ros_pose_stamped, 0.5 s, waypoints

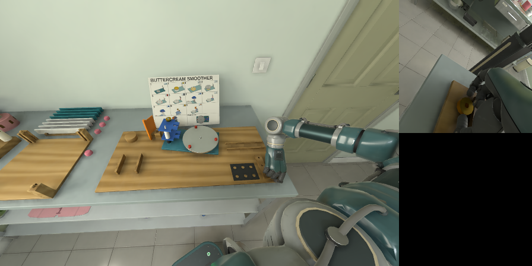R 216 -459 9, -1 0 -100, -85 52 0, 20, tips 16 22 107, 17 71 108, 7 43 74, -10 40 66, -21 39 60. Base. Head -29 46. Camera 122 -45 561, 61 -33 -72, -48 -88 0
pose: {position: {x: 0.2158, y: -0.4586, z: 0.0087}, orientation: {x: 0.488, y: -0.873, z: 0.000, w: 0.004}}
gripper: {position: 0.0200}
thumb: {thumb_x: 0.0162, thumb_y: 0.0221, thumb_z: 0.1066}
index: {index_x: 0.0170, index_y: 0.0711, index_z: 0.1078}
middle: {middle_x: 0.0065, middle_y: 0.0431, middle_z: 0.0738}
ring: {ring_x: -0.0096, ring_y: 0.0404, ring_z: 0.0663}
little: {little_x: -0.0214, little_y: 0.0393, little_z: 0.0596}
base: {forward: 0.0000, left: 0.0000, turn_left: 0.000}
head: {pan: -0.501, tilt: 0.801}

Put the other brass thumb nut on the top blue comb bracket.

pose: {position: {x: 0.2161, y: -0.4587, z: 0.0088}, orientation: {x: 0.487, y: -0.873, z: 0.000, w: 0.004}}
gripper: {position: 0.0094}
thumb: {thumb_x: 0.0170, thumb_y: 0.0284, thumb_z: 0.1066}
index: {index_x: 0.0173, index_y: 0.0613, index_z: 0.1079}
middle: {middle_x: 0.0065, middle_y: 0.0438, middle_z: 0.0732}
ring: {ring_x: -0.0096, ring_y: 0.0404, ring_z: 0.0664}
little: {little_x: -0.0213, little_y: 0.0393, little_z: 0.0596}
base: {forward: 0.0002, left: 0.0003, turn_left: 0.000}
head: {pan: -0.499, tilt: 0.801}
